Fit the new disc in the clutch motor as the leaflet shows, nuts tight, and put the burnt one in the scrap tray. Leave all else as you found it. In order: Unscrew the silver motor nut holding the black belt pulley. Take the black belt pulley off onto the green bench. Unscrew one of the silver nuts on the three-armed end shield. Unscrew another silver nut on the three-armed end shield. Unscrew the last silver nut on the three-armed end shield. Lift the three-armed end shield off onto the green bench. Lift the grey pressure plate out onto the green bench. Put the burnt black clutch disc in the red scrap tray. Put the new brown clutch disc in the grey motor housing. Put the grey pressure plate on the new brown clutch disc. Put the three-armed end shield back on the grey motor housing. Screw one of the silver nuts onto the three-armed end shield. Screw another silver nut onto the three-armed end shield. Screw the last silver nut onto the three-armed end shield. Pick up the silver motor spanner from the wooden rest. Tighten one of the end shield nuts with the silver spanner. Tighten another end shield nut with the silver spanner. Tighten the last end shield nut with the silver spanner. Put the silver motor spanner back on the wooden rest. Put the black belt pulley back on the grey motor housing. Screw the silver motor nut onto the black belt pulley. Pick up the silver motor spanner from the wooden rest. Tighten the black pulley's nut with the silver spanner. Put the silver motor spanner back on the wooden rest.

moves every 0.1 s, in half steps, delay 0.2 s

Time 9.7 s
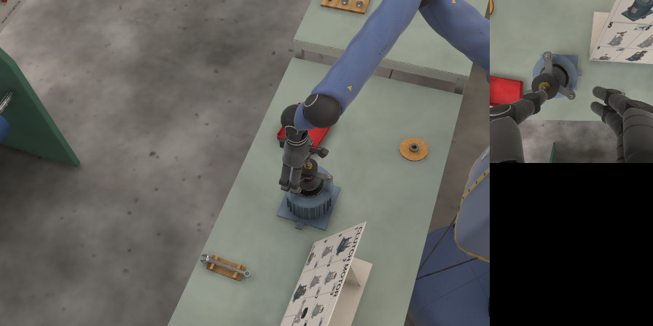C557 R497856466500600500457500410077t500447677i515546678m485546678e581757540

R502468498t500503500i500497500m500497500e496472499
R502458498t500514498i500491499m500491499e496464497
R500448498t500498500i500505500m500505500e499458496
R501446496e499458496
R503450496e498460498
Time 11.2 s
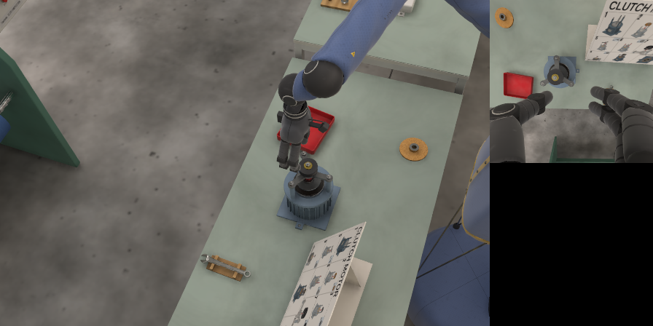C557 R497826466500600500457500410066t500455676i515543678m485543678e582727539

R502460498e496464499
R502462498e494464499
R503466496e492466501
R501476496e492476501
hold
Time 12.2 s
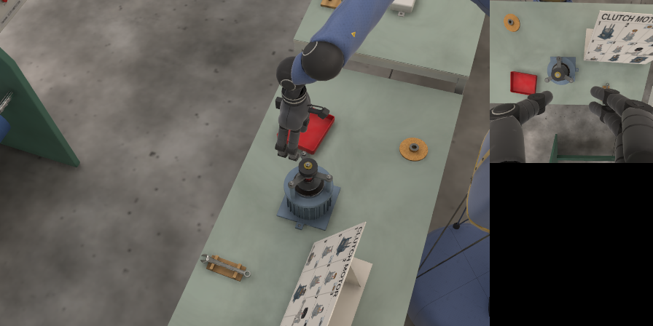C557 R497812466500600500457500410066t500455676i515543678m485543678e581713540

B499505499
R502498498 B497513497
B495523495
B493532493
B492540491
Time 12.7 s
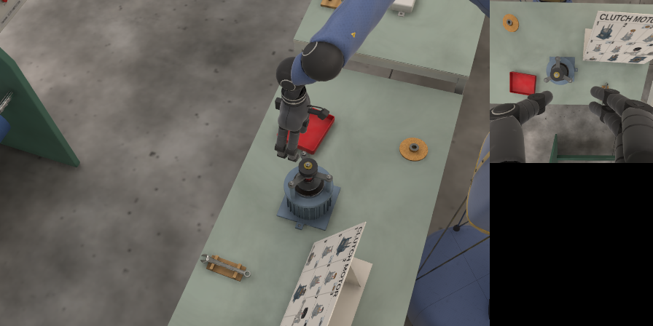C557 R496812464500600499457499410066t500455676i515543678m485543678e581713538

B491548490
B489554488
B488559487
B487564486
B487567486
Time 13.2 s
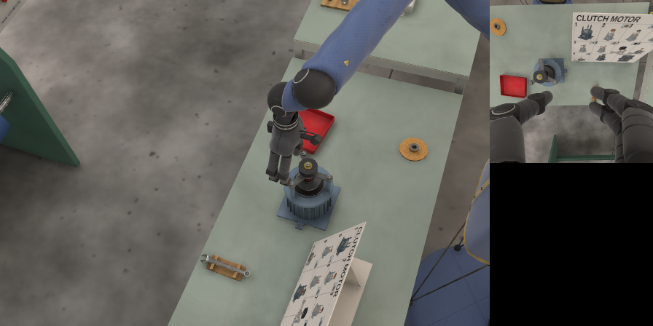C557 R490812445500600500453500411066t500455676i515543678m485543678e578713518

B486568486
B486567485
B487566485
B488563487
B488558488
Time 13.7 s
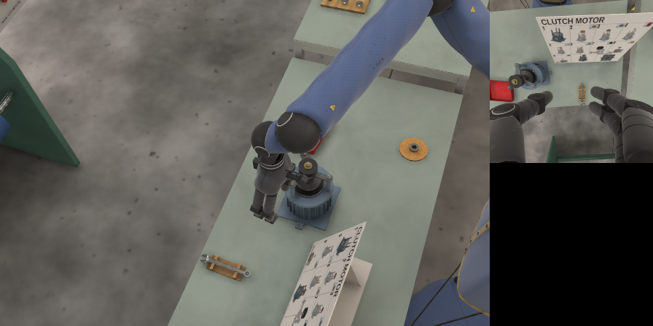C557 R480812419500600500449500414066t500455676i515543678m485543678e572713488

B489552489
B491546490
B492538492
B494529493
B496520495
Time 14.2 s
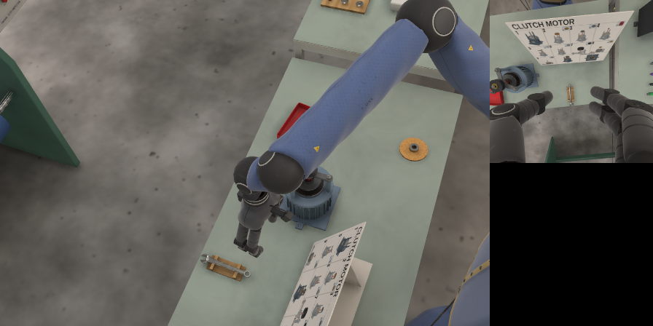C557 R471812399500600500445500416066t500455676i515543678m485543678e566713462

B498510498
hold
hold
hold
hold
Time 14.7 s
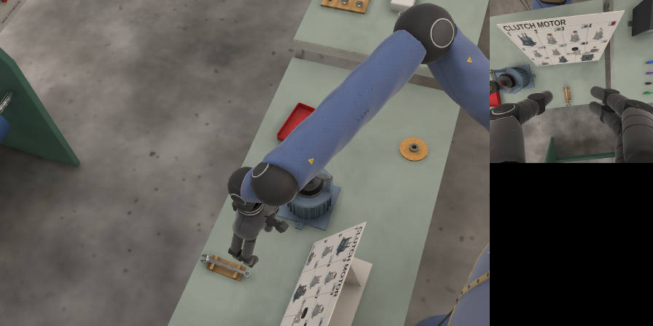C557 R469812394500600500444500417066t500455676i515543678m485543678e564713455

hold
hold
hold
hold
R502498498
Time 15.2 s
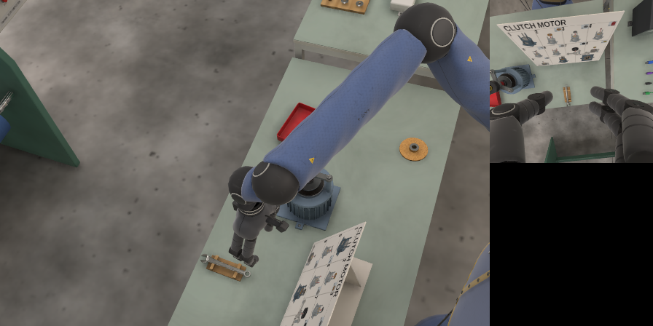C557 R469812394500600500444500417066t500455676i515543678m485543678e564713455

R503498505500498500500
R503500517500494500500
R503502529500490500500
R505504541502484502500e507506532
R509506552502480502500e511508543
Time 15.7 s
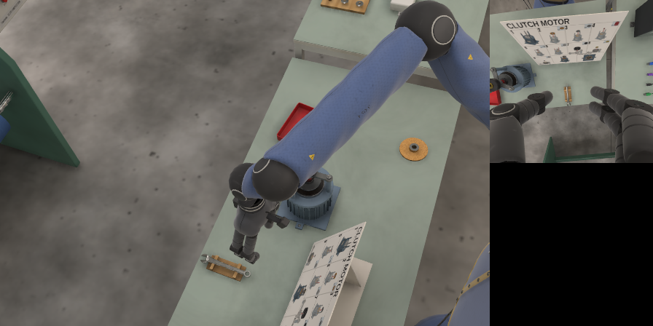C557 R470813397500600500447500415066t500455676i515543678m485543678e564713456

R513510563500478500500e514508549
R516512572502476500500e519508554
R517514578502472500500e522510559
R522518583502468500500e525514563
R525522590502466500500e529514566
